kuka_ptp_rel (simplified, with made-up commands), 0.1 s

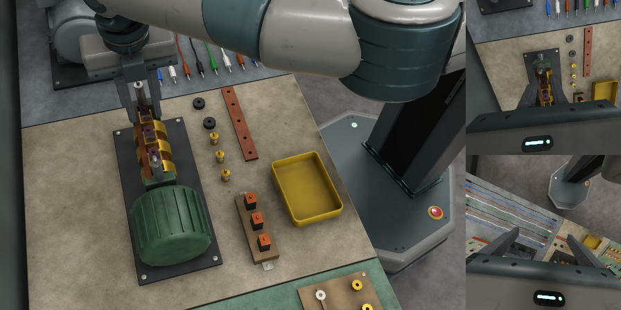R joints 125 64 -80 138 -48 104 -99, 322 -301 399, 0 0 -100, 0 100 0, 128. L joints 95 -3 -103 61 -79 80 -43, 679 -101 142, 0 0 -100, -96 27 0, 32. Torso joints 729. Camera 809 380 763, -29 -45 -85, -85 52 2

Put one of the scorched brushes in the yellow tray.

L: GRIP(26.7)
